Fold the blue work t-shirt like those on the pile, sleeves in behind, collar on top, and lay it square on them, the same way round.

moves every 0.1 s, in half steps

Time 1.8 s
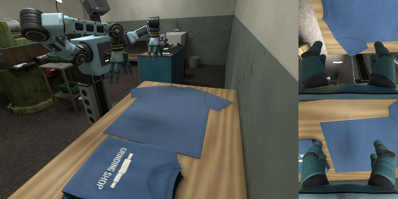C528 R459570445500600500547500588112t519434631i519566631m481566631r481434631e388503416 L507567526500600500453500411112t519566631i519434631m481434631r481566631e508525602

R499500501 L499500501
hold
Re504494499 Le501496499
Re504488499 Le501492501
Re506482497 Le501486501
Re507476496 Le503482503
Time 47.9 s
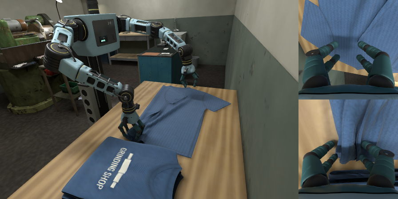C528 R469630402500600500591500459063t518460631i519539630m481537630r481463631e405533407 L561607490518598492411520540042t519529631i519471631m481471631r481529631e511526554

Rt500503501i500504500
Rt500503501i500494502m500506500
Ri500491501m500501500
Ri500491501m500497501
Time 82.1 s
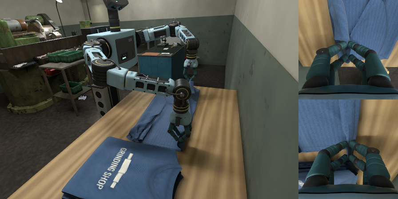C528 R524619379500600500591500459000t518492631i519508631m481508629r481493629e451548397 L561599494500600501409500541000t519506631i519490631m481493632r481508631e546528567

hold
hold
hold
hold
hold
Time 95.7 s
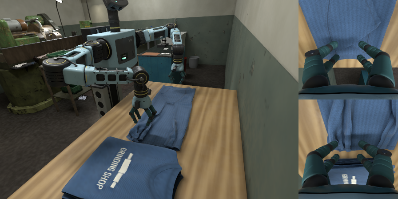C528 R485610401499600500591501459044t518470631i519530631m481530631r481469631e410543392 L544609514499600501409499541045t519530631i519469631m481470631r481530631e542531586

L507498501
hold
hold
hold
R482504507499500496500
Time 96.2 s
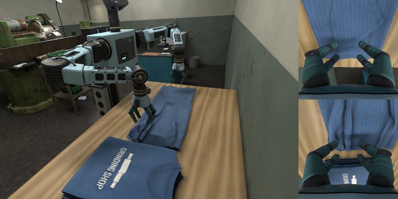C528 R484609401500600500591500459044t518470631i519530631m481530631r481469631e409542392 L545609514500600500409500541045t519530631i519469631m481470631r481530631e542531587

R463510511496500493500
R450514515494500489500
R446516517493500487500
R450516518494500486500
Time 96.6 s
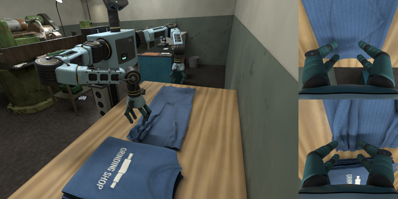C528 R478611403505600497591494459044t518470631i519530631m481530631r481469631e401542394 L545609514500600500409500541045t519530631i519469631m481470631r481530631e542531587

R456518515494500486500
R462520513496500487500
R469520511496500487500
R475520508496500487500
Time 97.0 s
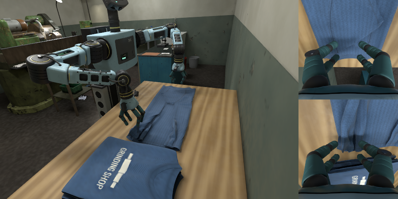C528 R472615405512599494590486459044t518470631i519530631m481530631r481469631e392540398 L545609514500600500409500541045t519530631i519469631m481470631r481530631e542531587

R482522507494500489500
R487526507
R492528506
R496530504
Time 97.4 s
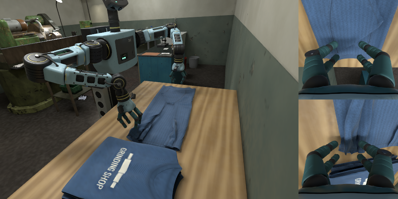C528 R470619406517598492590481460044t518470631i519530631m481530631r481469631e389540399 L545609514500600500409500541045t519530631i519469631m481470631r481530631e542531587

R496532501
R497528503
R499520501
R503512500
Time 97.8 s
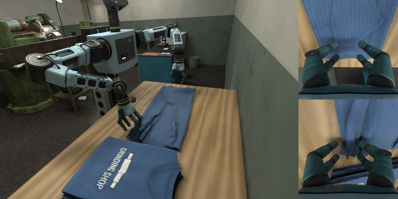C528 R469623406517598492590481460044t518470631i519530631m481530631r481469631e390540399 L545609514500600500409500541045t519530631i519469631m481470631r481530631e542531587

R510506496
R520502492
R530500487
R535498485
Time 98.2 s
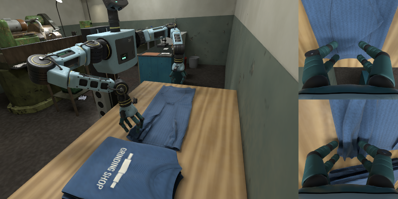C528 R471624405517598492590481460044t518470631i519530631m481530631r481469631e393541397 L545609514500600500409500541045t519530631i519469631m481470631r481530631e542531587

R538498485
R538498485
R537498486
R534498486
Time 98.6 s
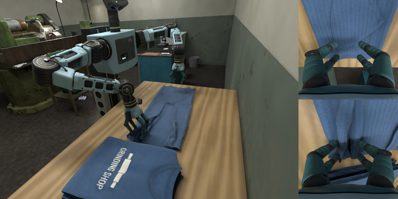C528 R478624402517598492590481460044t518470631i519530631m481530631r481469631e398543395 L545609514500600500409500541045t519530631i519469631m481470631r481530631e542531587

R534500486
R534500483e535502487
R535500485
R535498485
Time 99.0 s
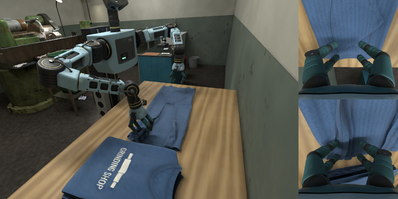C528 R484624399517598492590481460044t518470631i519530631m481530631r481469631e404544393 L545609514500600500409500541045t519530631i519469631m481470631r481530631e542531587

R534498486499500499500
R533498487
R530498487
R528500489
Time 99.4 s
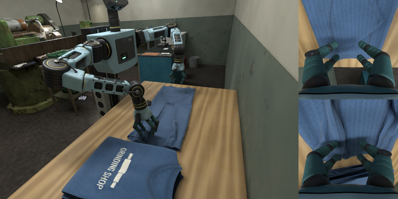C528 R490625397517598492590481460044t518470631i519530631m481530631r481469631e409544392 L545609514500600500409500541045t519530631i519469631m481470631r481530631e542531587

R525500489
R523498492501500501500
R520494494503500506500
R518486499504500510500
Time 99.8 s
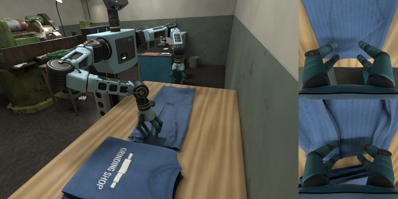C528 R494625395516598493590482460044t518470631i519530631m481530631r481469631e413545391 L545609514500600500409500541045t519530631i519469631m481470631r481530631e542531587

R520478500506500511500
R520470503506500514500
R520462506506500514500
R518458507506500514500
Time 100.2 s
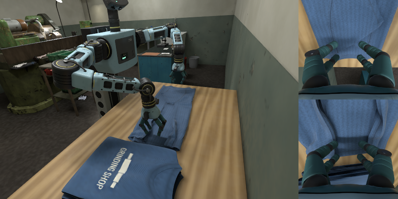C528 R496621395510599495591489459044t518470631i519530631m481530631r481469631e418545391 L545609514500600500409500541045t519530631i519469631m481470631r481530631e542531587

R518454510507500513500
R517450511506500511500
R514450511504500513500
R508462509
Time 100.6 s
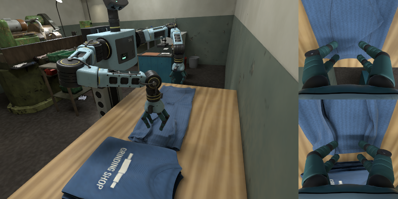C528 R500613396502600499591498459044t518470631i519530631m481530631r481469631e423544391 L545609514500600500409500541045t519530631i519469631m481470631r481530631e542531587

R503478506503500506500
hold
hold
hold
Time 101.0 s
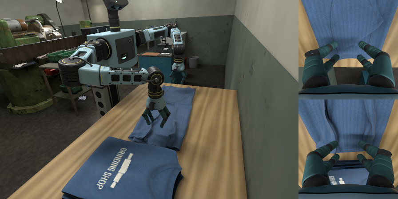C528 R500611397500600500591501459044t518470631i519530631m481530631r481469631e425543391 L545609514500600500409500541045t519530631i519469631m481470631r481530631e542531587

hold
R500498503
R500498506 B500499500
R501498507 B501497500
R501500510e511494500 B501496500
R503500511 B501495499
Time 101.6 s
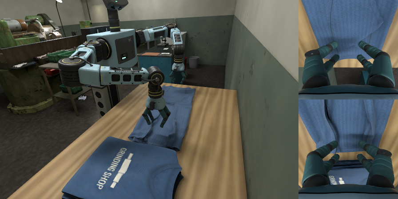C528 R500610397500600500591501459044t518470631i519530631m481530631r481469631e425543390 L545609513500600500409500541045t519530631i519469631m481470631r481530631e542531586

R503500514 B501495499
R503498520 B502494499
R504498521 B502493499
R506498523 B502491499
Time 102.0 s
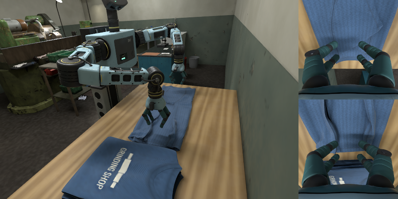C528 R500610397500600500591500459044t518470631i519530631m481530631r481469631e425542387 L544609510500600500409500541045t519530631i519469631m481470631r481530631e541531583

R507500524 B502491499
R506500528500498500500 B503490499
R506500531 B503489499
R508498534 B503488499
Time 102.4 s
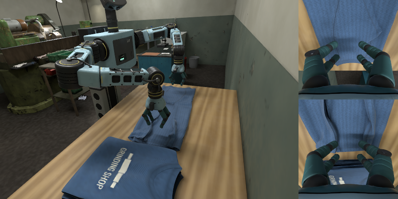C528 R500611396499600500591500459044t518470631i519530631m481530631r481469631e426543383 L543609505500600500409500541045t519530631i519469631m481470631r481530631e541531578

R508500534 B503488499
R508498537 B504487499
R510500538 B504486498
R511498540 B504486498
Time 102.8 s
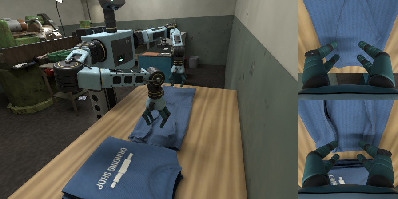C528 R500610396499600500591500459044t518470631i519530631m481530631r481469631e427543378 L542609499500600500409500542045t519530631i519469631m481470631r481530631e540531572

R511500542 B504485498
R510498544500498500500 B504485499
R511498545 B504484499
R511498545 B504484498
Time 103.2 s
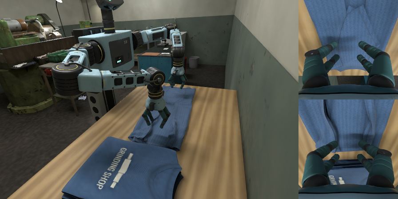C528 R500611396499600500591501459044t518470631i519530631m481530631r481469631e429544372 L540609492500600500409500542045t519530631i519469631m481470631r481530631e538531565

R513498547 B504483498
R513500547e531496506 B504483498
R514500548 B504483498
R514498548 B504484498
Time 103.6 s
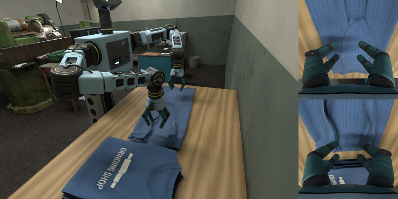C528 R500611396499600500591501459044t518470631i519530631m481530631r481469631e431544366 L538609484500600501410500543045t519530631i519469631m481470631r481530631e537531557

R513498550500498500500 B505483498
R513498550 B505483498
R513500547 B505483498
R513500547 B504483498
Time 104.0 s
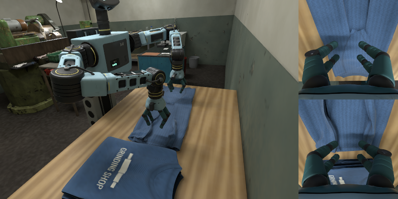C528 R500611396499600500591501459044t518470631i519530631m481530631r481469631e434544360 L537609477500600500410500543045t519530631i519469631m481470631r481530631e535531549

R513498547 B504483499
R511498548 B504484499
R511498548501498499500 B504484498
R513500547 B504484498
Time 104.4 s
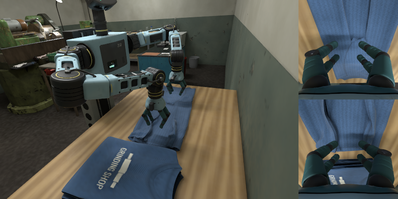C528 R500610396499600500591501459044t518470631i519530631m481530631r481469631e437545355 L535609469500600500410500544045t519530631i519469631m481470631r481530631e534531542

R513500544 B504485498
R511500542 B504485498
R510498541 B504486498
R508498540 B504486499
